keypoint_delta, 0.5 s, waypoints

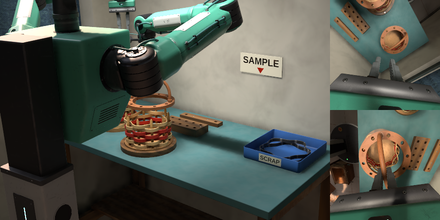R -81 460 1762, 1 100 -1, 39 1 92, 11. L -191 305 2012, 1 100 0, -100 1 2, 24. Base. Camera 746, -1 32 95, 100 4 0

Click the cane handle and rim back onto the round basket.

R485533484504500509495500489 L500500500 B500500500
